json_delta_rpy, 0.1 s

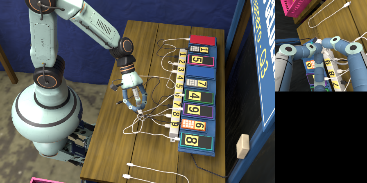R 320 -214 235, 17 -69 -71, -7 71 -70, 6, tips 0 -6 141, 13 2 144, -14 2 144. Base. Camera 223 -912 1232, 8 61 -78, 99 -15 -1

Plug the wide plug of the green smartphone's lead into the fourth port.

{"arm": {"position": {"x": 4.3, "y": 17.7, "z": 6.7}, "rotation": {"roll": -0.3, "pitch": -1.1, "yaw": 3.8}, "grip": 0.00}}
